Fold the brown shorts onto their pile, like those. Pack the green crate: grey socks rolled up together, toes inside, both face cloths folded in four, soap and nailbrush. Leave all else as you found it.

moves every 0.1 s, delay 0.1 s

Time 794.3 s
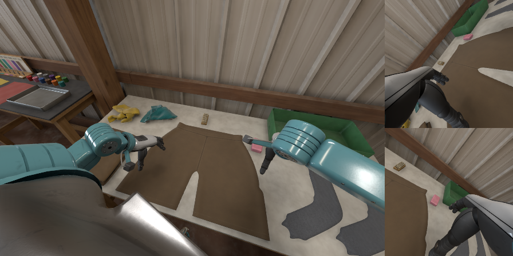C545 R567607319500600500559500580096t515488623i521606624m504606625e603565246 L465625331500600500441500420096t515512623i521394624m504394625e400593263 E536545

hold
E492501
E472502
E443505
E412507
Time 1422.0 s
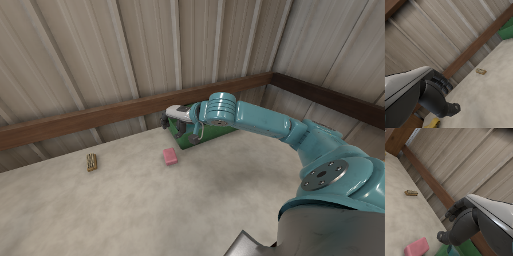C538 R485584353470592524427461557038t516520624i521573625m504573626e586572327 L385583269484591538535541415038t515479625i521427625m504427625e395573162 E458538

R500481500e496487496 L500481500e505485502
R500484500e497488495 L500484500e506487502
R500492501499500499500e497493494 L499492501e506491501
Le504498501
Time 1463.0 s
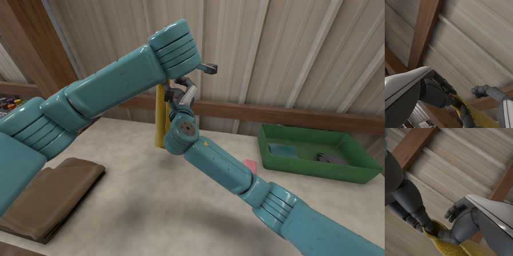C538 R487546368437479575577500564030t515525624i521569625m504570625e553591288 L482535365474577559523564427000t514462625i523449626m504448626e435544301 E498538

hold
hold
hold
hold
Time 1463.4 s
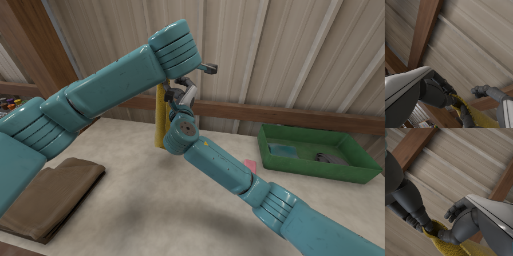C538 R487546368437479575577500564030t515525624i521569625m504570625e553591288 L482535365474577559523564427000t514462625i523449626m504448626e435544301 E498538

hold
hold
hold
hold
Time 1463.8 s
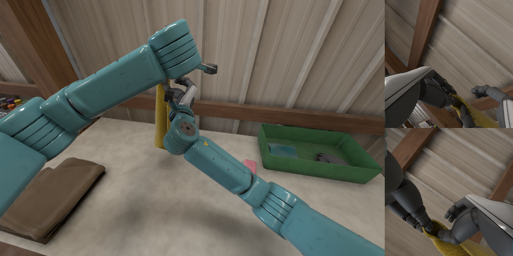C538 R487546368437479575577500564030t515525624i521569625m504570625e553591288 L482535365474577559523564427000t514462625i523449626m504448626e435544301 E498538

R501502500t500504500i500496500m500496500
R501503500
R502506499500499500500i500495500m500496500
R502509498t500503500i500495500m500496500
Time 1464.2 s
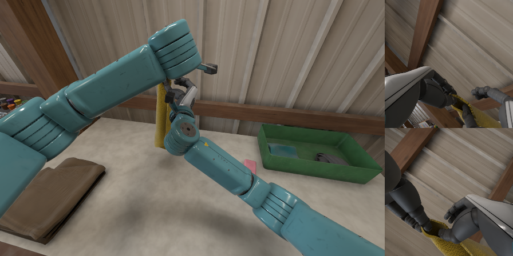C538 R487547368437479575576500564023t516528624i521565625m504566625e554592288 L482535365474577559523564427000t514462625i523449626m504448626e435544301 E498538

R503511498t500503500m500496500e506504498
R503512498499501499500t500503500m500496500
R503513499498501499500t500501500m499500500
R502513499498501499500t500505499i500496499m500499500
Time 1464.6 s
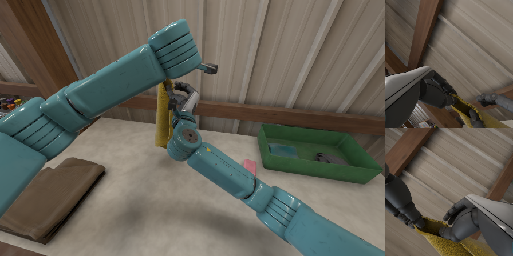C538 R489552367437481575577500564016t516531624i521562625m504562625e556594286 L482535365474577558523564427000t514462625i523449626m504448626e435544301 E498538

R502513498498500498500t499499500i500499500
R503513498498500498500t500504499i500497499m500498499
R503513499t499499501i500502501m500500501
R502513499499501499500t500502500i500499500m500499500
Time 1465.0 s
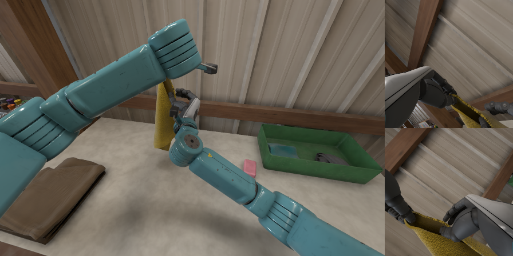C538 R490558367437484576577500564012t515533624i521559625m504561625e558596284 L482535365474577559523564427000t514462625i523449626m504448626e435543301 E498538

R501514499498501498500t500506498i500496499m500498499e503503498
R501513499t500499500i500501500m500500499e504502498
R502513499498501499500t500498501m500501501e504503497
R502513499498501499500m500501501
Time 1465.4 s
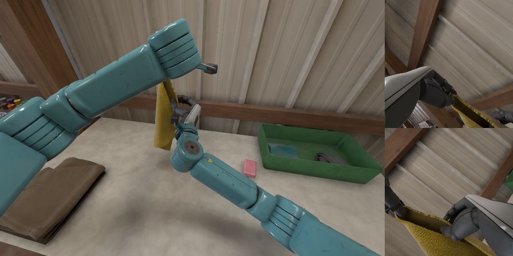C538 R490564366438487577578500563012t515534624i521560625m504561625e559598283 L482535365474577559523564427000t514462625i523449626m504448626e435543301 E498538

R502514499498500498500
R502513499
R502513499498500499500
R501513499498501499500
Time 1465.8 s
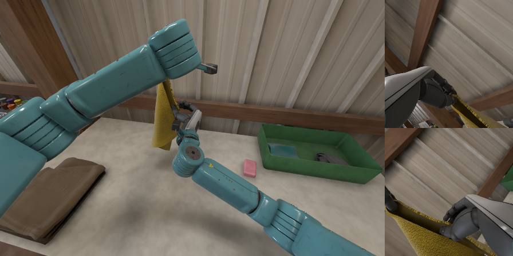C538 R491569366438490577578500563014t515533624i521561625m504561625e560600281 L482535365474577558523564427000t514462625i523449626m504448626e435543301 E498538

R501512500
R501510500499500499500
R501507500499500499500
R501504499
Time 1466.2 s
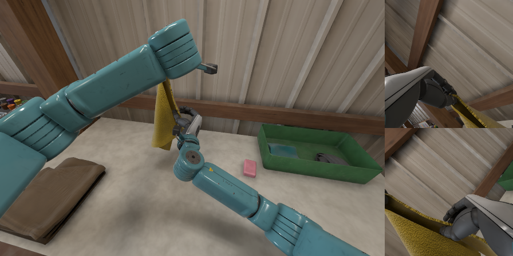C538 R492574366438492578578500562014t515533624i521561625m504561625e560601280 L482535365474577559523564427000t514462625i523449626m504448626e435543301 E498538

hold
hold
hold
hold
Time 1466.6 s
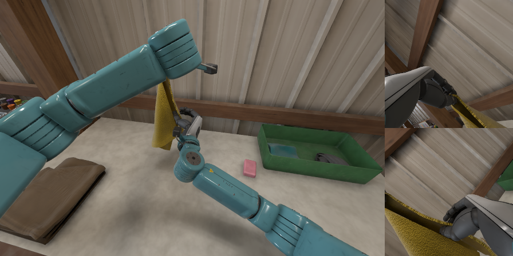C538 R492574365438492578578500562014t515533624i521561625m504561625e561601280 L482535365474577559523564427000t514462625i523449626m504448626e435543301 E498538

hold
hold
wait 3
R500502500
R500503499499500499500
